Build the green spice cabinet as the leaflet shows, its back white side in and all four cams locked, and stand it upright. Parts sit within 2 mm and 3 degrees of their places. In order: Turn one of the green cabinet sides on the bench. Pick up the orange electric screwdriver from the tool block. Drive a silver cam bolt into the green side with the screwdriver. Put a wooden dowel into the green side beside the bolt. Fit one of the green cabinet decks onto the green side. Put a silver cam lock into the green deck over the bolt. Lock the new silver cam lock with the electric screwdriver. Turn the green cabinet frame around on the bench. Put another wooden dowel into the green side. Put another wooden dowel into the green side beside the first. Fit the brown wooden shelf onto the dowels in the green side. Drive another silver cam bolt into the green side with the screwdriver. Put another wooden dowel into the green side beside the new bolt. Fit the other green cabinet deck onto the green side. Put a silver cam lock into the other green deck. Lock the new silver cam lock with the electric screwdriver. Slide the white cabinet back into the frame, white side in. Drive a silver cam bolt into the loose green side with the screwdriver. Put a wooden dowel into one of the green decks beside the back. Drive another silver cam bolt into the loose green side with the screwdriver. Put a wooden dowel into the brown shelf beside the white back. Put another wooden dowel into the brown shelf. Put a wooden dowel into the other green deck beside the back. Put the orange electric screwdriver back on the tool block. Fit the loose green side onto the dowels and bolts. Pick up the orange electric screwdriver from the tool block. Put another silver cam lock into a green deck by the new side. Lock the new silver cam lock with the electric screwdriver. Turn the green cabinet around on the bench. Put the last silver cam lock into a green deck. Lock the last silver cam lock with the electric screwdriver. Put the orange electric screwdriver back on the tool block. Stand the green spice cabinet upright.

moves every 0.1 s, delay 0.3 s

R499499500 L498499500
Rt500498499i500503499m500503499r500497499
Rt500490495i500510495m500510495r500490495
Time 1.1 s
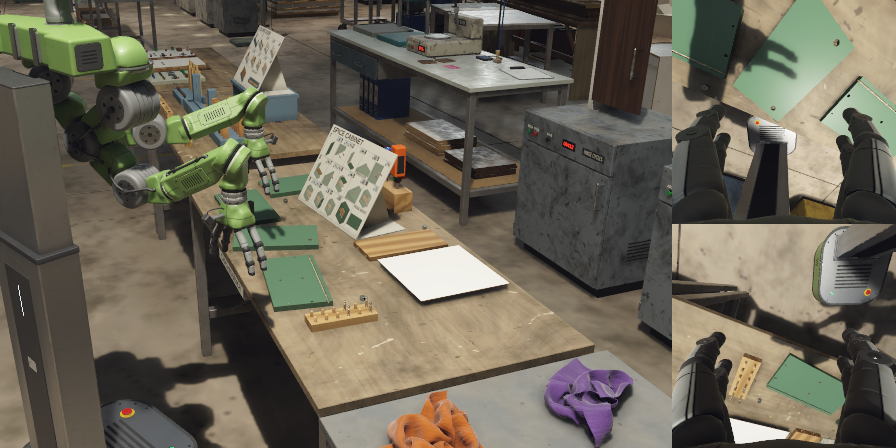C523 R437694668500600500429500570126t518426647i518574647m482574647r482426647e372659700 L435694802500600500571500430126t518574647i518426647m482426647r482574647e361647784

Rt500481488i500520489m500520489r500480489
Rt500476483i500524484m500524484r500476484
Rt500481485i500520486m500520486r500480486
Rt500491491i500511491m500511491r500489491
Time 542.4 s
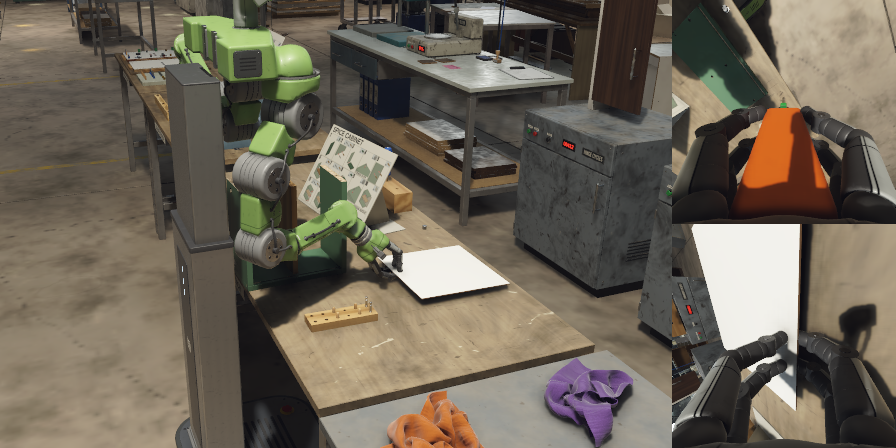C523 R539736744563574526432568472002t518497644i518515647m482515646r482496643e452685668 L370670901500600499403500524035t520524645i518474646m482475646r482526646e405635838

R512466503
R513467504t500510495i500479489m500480490r500515493
R515468505
R517469506
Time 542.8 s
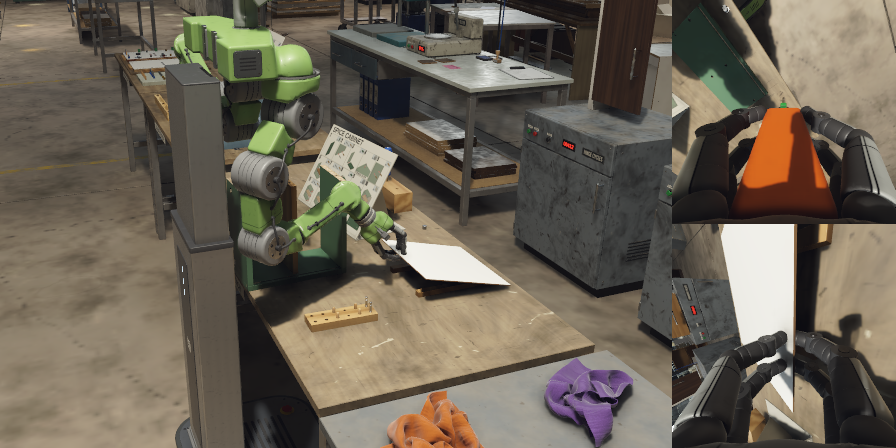C523 R542722745562574525431567472000t518497645i518512645m482512645r482496645e454685671 L370670901500600499403500524035t519524645i518474646m482475646r482526646e405635838

R519470507t500511494i500481490m500482491r500514493
R520472507
R522473507499500502500
R524474508498500504500i500483492m500484493
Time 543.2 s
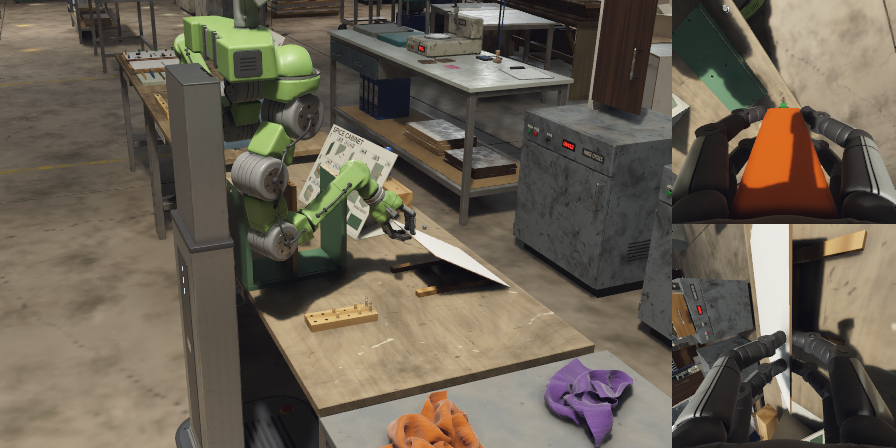C523 R548708747562575525431566472000t518496645i518511645m482511644r482496645e459685679 L370670901500600500403500524035t519524645i518474646m482475646r482526646e405635838

R526475509497501508500
R528477510495501511500
R529479511494500513500
R530480511494500515500
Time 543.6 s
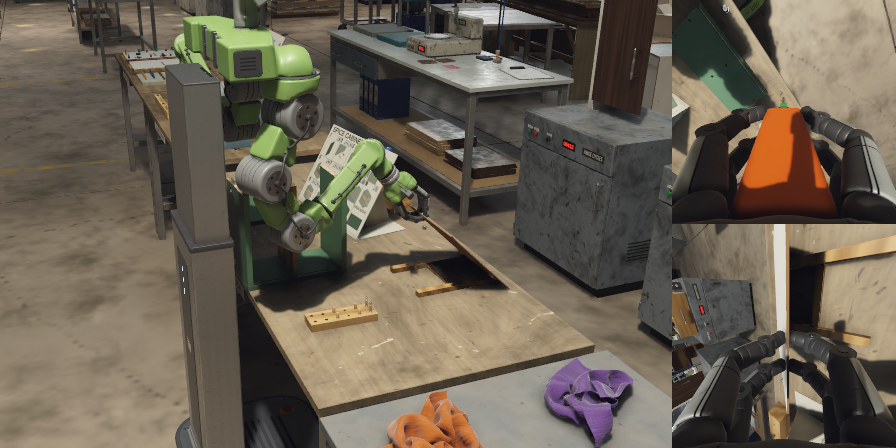C523 R558696751559577523429564471000t518496645i518510644m482510644r482496645e470684690 L370670901500600499403500524035t519524645i518474646m482475646r482526646e405635838

R530482511495500515500
R528485510495500513500
R521489507496500510500
R513493504497500506500t500509495i500487494m500489495r500512494
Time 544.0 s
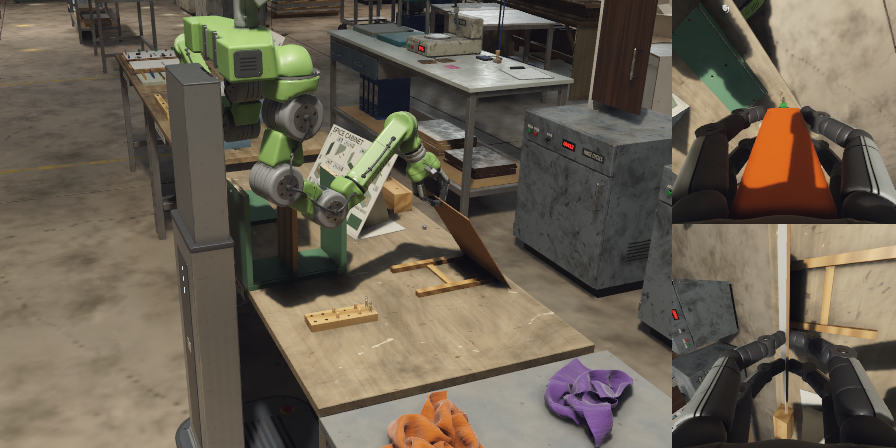C523 R570687756543589516418546467000t518496645i518510644m482509644r482496645e492673707 L370670901500600499403500524035t519524645i518474646m482475646r482526646e405635838

R506497501499500503500t500503498i500495498m500496498r500504498
Rt500499500i500501500m500501500r500499500
Rt500499500i500501500m500501500r500499500
Rt500498500i500502500m500502500r500499500
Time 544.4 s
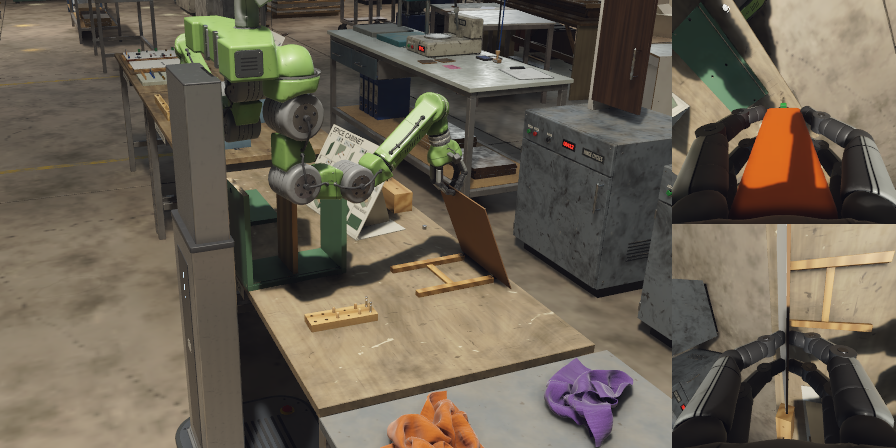C523 R580682760528595510412530464000t518496645i518510644m482509644r482496645e507661715 L370670901500600499403500524035t519524645i518474646m482475646r482526646e405635838

Rt500498500i500502500m500502500r500498500
Rt500494500i500505500m500505500r500493500
Rt500492501i500506501m500506501r500492500
Rt500493501i500505501m500506502r500493501
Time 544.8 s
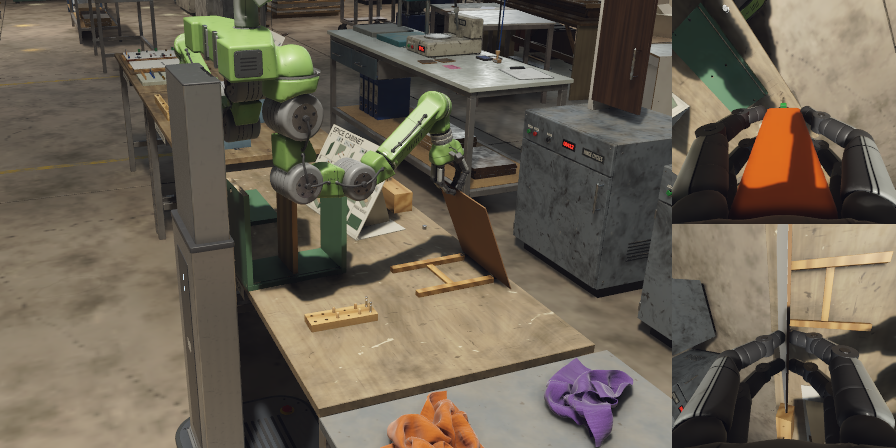C523 R580682760528596511411529464002t518494645i518512645m482512644r482494646e507660715 L370670901500600499403500524035t519524645i518474646m482475646r482526646e405635838

Ri500504501m500505502
Rt500498501i500502501r500498501
R499500499498501499500i500502501m500501501
R500500500495502498500t500499500m500498500r500499500
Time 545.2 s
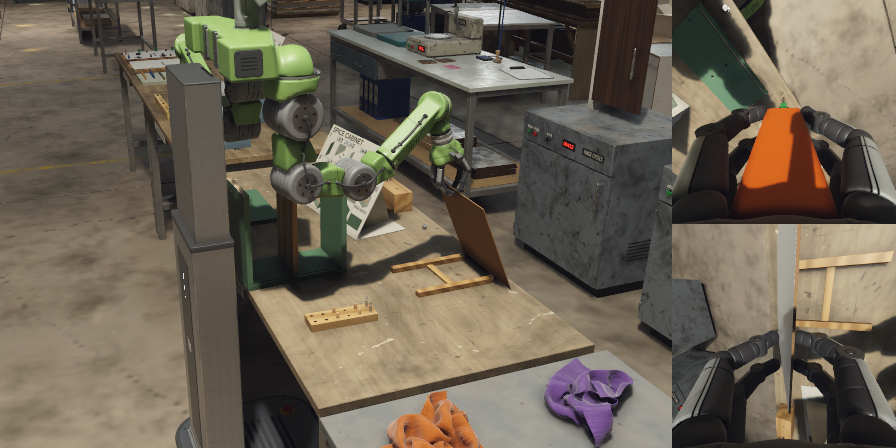C523 R580682760528596511411529464016t518487646i518518646m482517645r482487646e507660715 L370670901500600499403500524035t519524645i518474646m482475646r482526646e405635838

R500501500490503496500m500497500
R500502501487504494500m500497500
R499503502485505493500i500499500
R499503501484506493500i500497500m500498500
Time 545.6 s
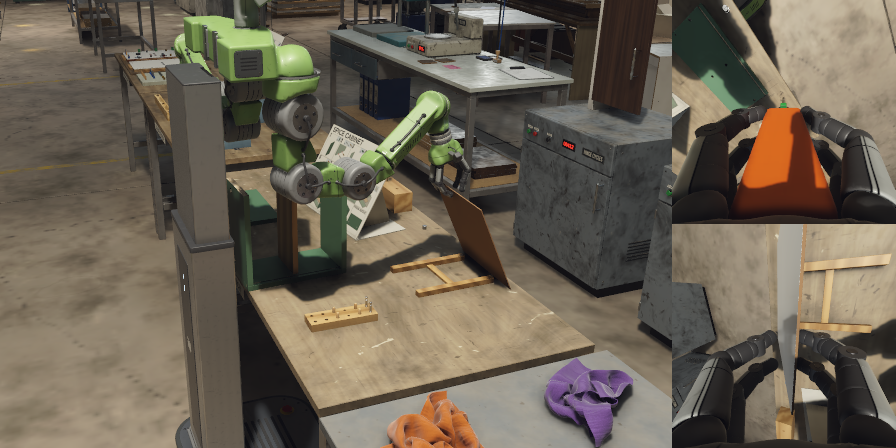C523 R580682760529595507411529464021t518485647i518522647m482520647r482485647e507660717 L370670901500600499403500524035t519524645i518474646m482475646r482526646e405635838

R500503501483506493500i500496500m500498500
R500503501483506493500
R500503501484506493500
R499503501484506493500
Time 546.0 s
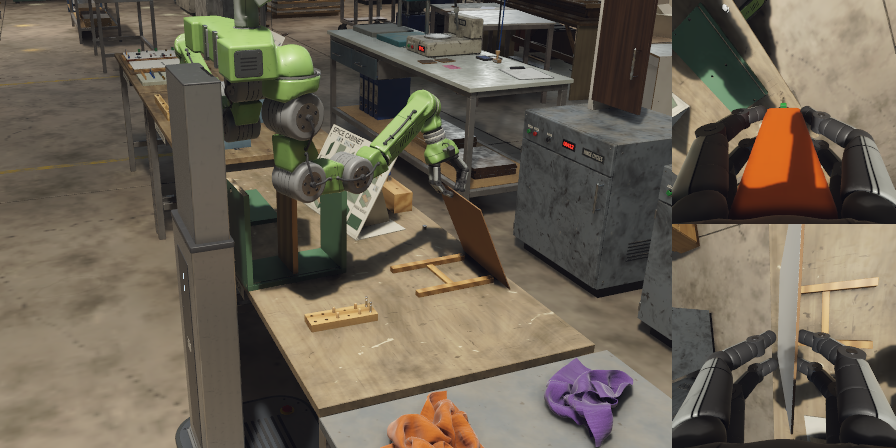C523 R580684761537591483411530464021t518484646i518521647m482518647r482484646e505658723 L370670901500600499403500524035t519524645i518474646m482475646r482526646e405635838

R499504501485506494500i500498499
R500503501486505494500
R500502501489503495500
R500501500493502497500i500498500
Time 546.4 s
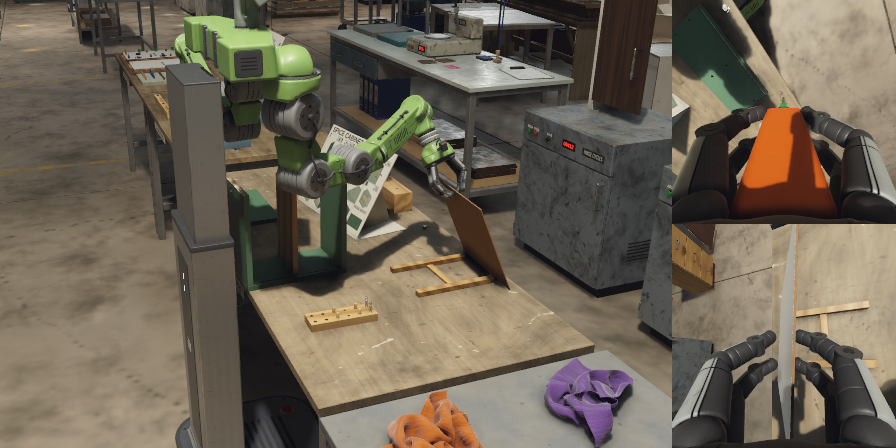C523 R581685761543579457411530465019t518484646i518518647m482516647r482484646e505655731 L370670901500600499403500524035t519524645i518474646m482475646r482526646e405635838

hold
hold
hold
hold
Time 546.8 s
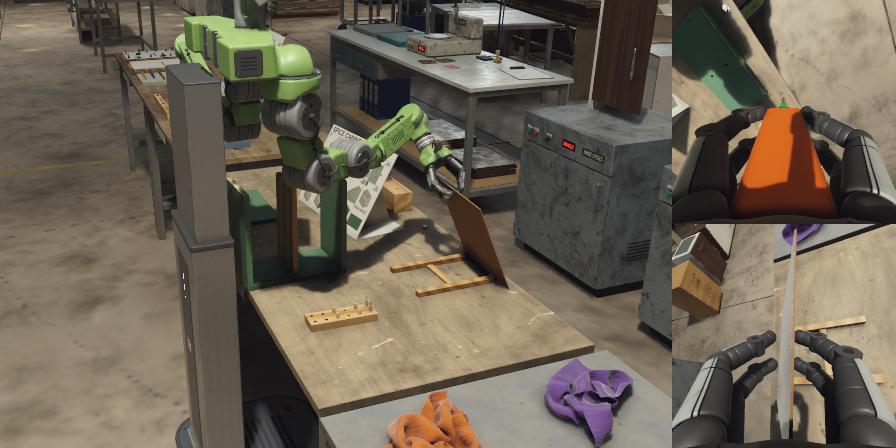C523 R581686762546568442411530465017t518484646i518517646m482516647r482484646e506653736 L370670901500600499403500524035t519524645i518474646m482475646r482526646e405635838

R499499498
Ri500500499
R499500497
R499500497
hold
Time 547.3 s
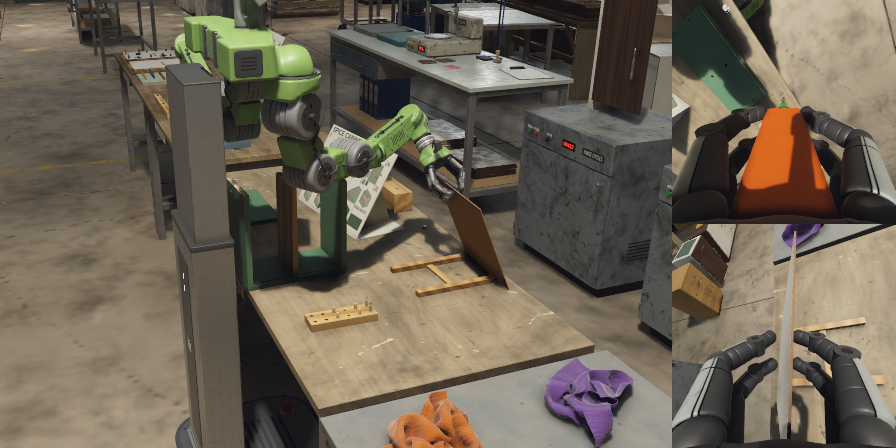C523 R581686761546567442411530465017t518484646i518517647m482516647r482484646e506653736 L370670901500600499403500524035t519524645i518474646m482475646r482526646e405635838

Ri500500501
Rt500502500i500499501m500497500r500502500
Rt500504500m500495500r500505500
Rt500504500i500501500m500495500
Rt500504500m500494500r500505500
